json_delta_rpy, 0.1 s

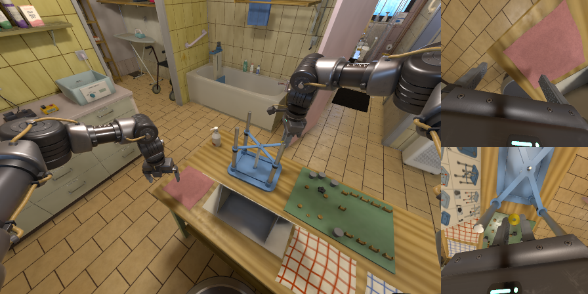R 612 -293 269, 1 -1 -100, 99 -15 1, 23. L 562 227 108, 0 0 -100, 0 -100 0, 110. Base. Camera 131 -4 729, 71 -3 -70, -5 -100 0

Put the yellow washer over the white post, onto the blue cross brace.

{"right": {"position": {"x": 13.5, "y": 15.1, "z": -4.2}, "grip": 0.00}}
